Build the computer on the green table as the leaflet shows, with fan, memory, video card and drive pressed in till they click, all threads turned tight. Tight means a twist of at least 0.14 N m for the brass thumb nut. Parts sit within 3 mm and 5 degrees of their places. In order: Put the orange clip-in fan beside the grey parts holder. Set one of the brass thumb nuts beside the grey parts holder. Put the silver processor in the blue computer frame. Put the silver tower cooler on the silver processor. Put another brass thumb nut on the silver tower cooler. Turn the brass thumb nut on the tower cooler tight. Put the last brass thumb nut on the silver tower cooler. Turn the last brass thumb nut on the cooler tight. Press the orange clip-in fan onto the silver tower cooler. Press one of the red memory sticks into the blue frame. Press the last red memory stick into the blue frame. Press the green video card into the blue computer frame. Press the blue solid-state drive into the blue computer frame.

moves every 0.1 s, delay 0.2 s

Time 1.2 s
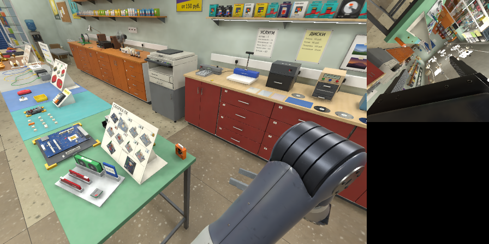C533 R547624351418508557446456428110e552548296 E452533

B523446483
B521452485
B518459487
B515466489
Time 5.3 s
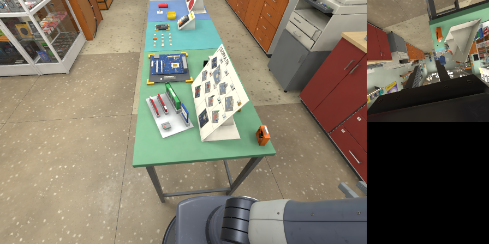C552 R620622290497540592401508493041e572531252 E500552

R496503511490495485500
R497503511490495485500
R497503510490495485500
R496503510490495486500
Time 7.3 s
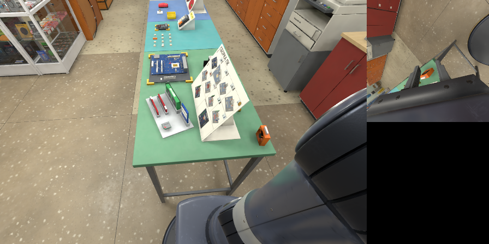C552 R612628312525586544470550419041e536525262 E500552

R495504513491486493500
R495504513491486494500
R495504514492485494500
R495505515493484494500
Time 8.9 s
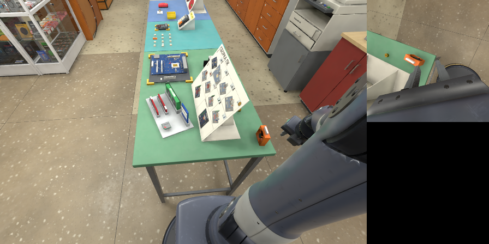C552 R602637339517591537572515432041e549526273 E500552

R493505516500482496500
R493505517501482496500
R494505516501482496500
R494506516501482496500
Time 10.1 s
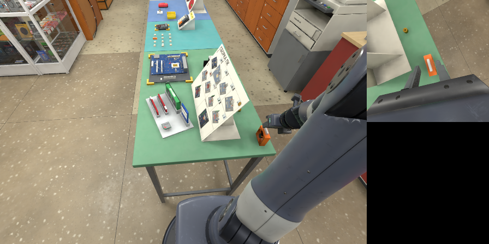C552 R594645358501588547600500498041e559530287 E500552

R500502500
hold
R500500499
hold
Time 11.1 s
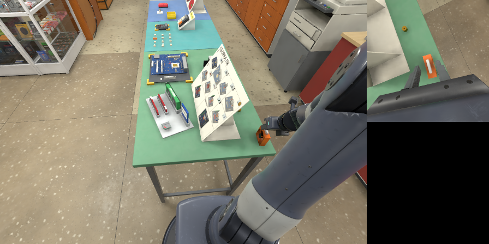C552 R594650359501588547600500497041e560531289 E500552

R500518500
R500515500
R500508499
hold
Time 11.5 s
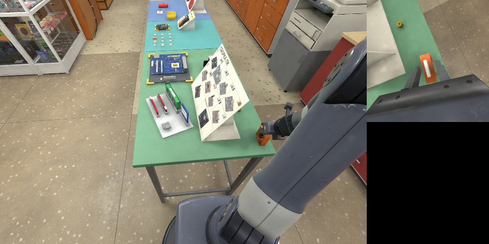C552 R594658359501588547600500497041e565535295 E500552

R500500499
R500500500500500500460
hold
hold
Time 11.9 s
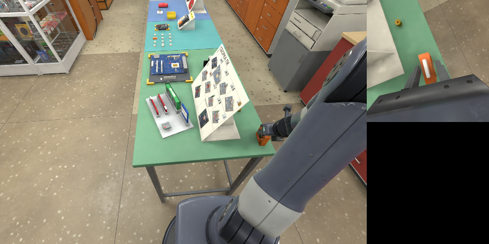C552 R595660359501588547600500498041e566536296 E500552

hold
hold
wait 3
R500491499
R498482498500499500500
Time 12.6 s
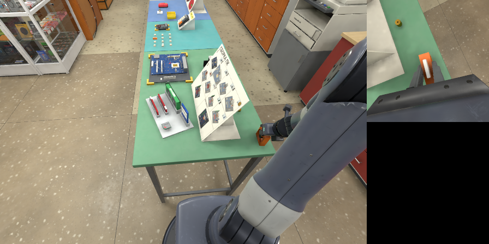C552 R595660359501588547600500498024e566536296 E500552

R491480496499496499500
R482484493497493499500
R470490489495489498500
R461496485494486498500
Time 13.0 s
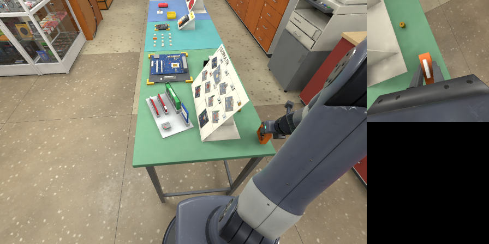C552 R593654358500589546600499500024e562533292 E500552

R456499484494484499500
R455499484494483499500
R455499484494482499500
R455499485495482499500
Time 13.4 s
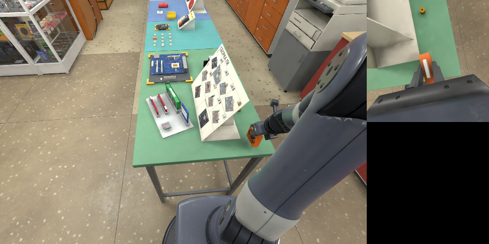C552 R577651353495592538598497520024e554529287 E500552

R455499487496482500500
R454498489497482501500
R454499492498482502500
R454499493499482502500
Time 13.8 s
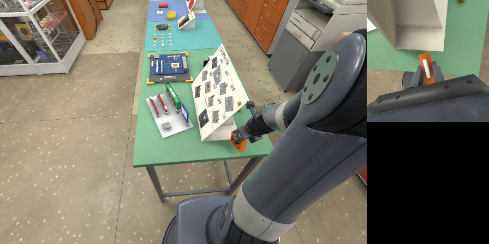C552 R557651346487595528589498546024e547527282 E500552

R454499494500482502500
R454499496500482502500
R454499498501481502500
R453499499502481503500
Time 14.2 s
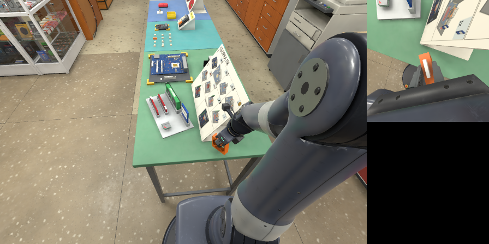C552 R537651343479595522573500568024e542527280 E500552

R452499500502482504500
R453499501501482504500
R452500502501482503500
R452500504501482504500
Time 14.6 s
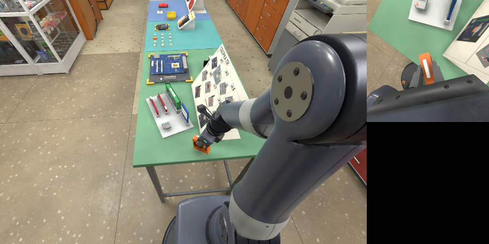C552 R516650342471594516551501586024e538527282 E500552

R451500505501482504500
R452500506501482505500
R452500506501482505500
R452500507501483505500
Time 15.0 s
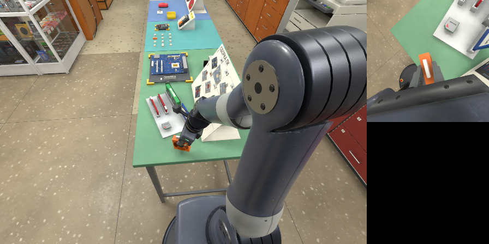C552 R495651343464593508525501597024e532529289 E500552

R453500507501484506500
R458501507501485506500
R470504505501489504500
R483508504501494503500
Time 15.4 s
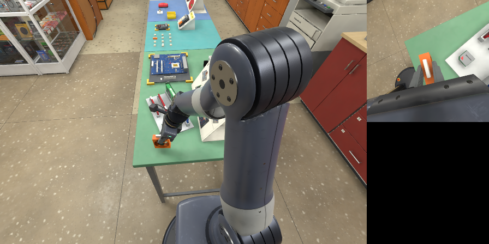C552 R474651345457590498499501600024e523533297 E500552

R493509502
R499507501500499501500
R501504500
hold
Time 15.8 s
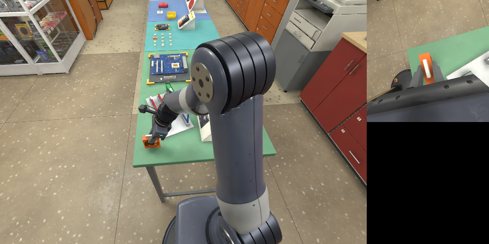C552 R465655347454588494488500599024e518537303 E500552

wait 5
R501499499
hold
hold
hold
R501503500
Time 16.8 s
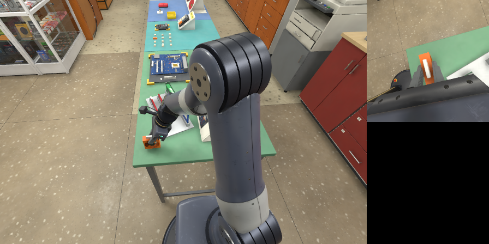C552 R465656347453588494487500599024e518538304 E500552

R501506500
R501507499
R501506499
R501505499
R501504500
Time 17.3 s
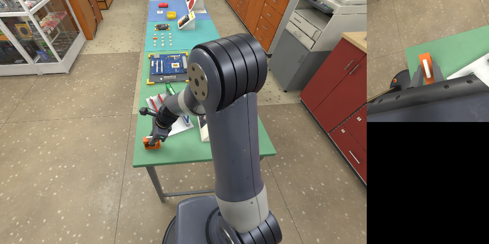C552 R465658347453588494487500599024e517539305 E500552

hold
hold
R501500500
R501500499500500500513
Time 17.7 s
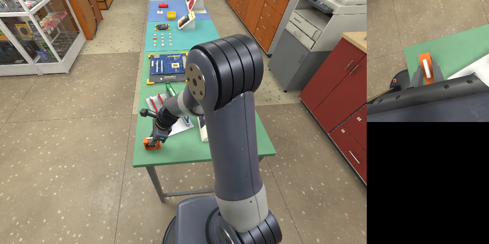C552 R465660347454588494487500599024e516540306 E500552

hold
R501499500
hold
hold
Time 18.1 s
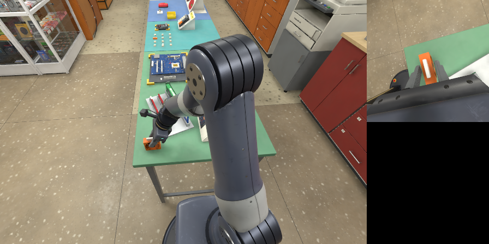C552 R465660347454588494487500599037e516539306 E500552

hold
R506489500
R512479500
R519474499500502500500
R525477498500504499500
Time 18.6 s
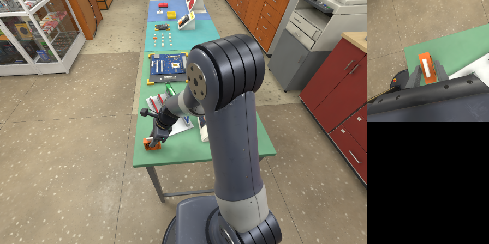C552 R466658347454588494487500599037e518539305 E500552

R538485496499509497500
R549495492498514495500
R554500490498517494500
R554502490498518494500
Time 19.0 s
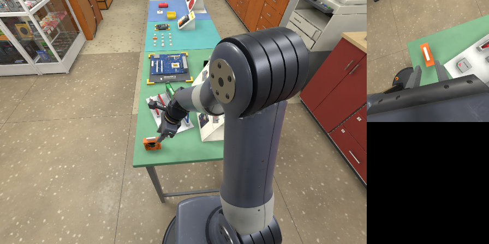C552 R477649347455589497495501600037e526533297 E500552

R555502491499518495500
R556501492500517495500
R556501493499517496500
R556503494499517496500
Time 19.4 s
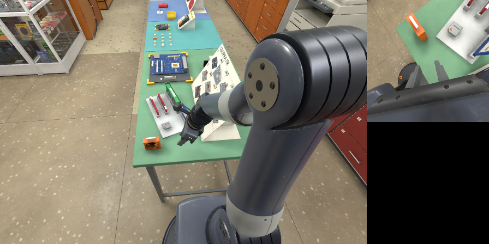C552 R501649343462592506521502598037e534528287 E500552

R556503496500516496500
R557503498500515497500
R557504500500514498500
R556504502500513498500
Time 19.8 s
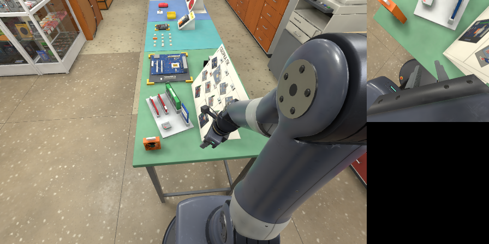C552 R525650340469594514545501589037e541527281 E500552

R556504504500512498500
R556505506500512499500
R556505510500511499500
R553506515501511500500
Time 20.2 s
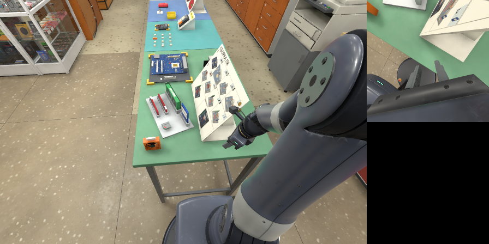C552 R550651341474595520562501578037e547527282 E500552

R549506524502510500500
R543506534502509501500
R532507544503508502500
R521507550504506502500
